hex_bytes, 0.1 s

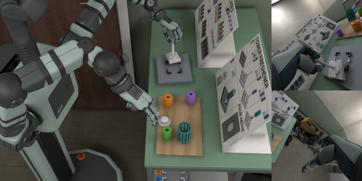R -37 877 624, 0 100 0, 87 0 -50, 81, tips 13 -10 103, 18 89 104, 3 90 105, -11 90 102. L 97 1174 1238, 16 94 -29, -79 30 54, 23, tips 13 -22 104, 18 -58 105, 3 -58 105, -10 -57 102. Base. Camera 2165, -5 78 63, 100 7 0

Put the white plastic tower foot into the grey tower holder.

8008008008008008000008008008008008008008008008008008008007FA8238B0800800800B998007AD7FE80082D803800821800800800800800800800
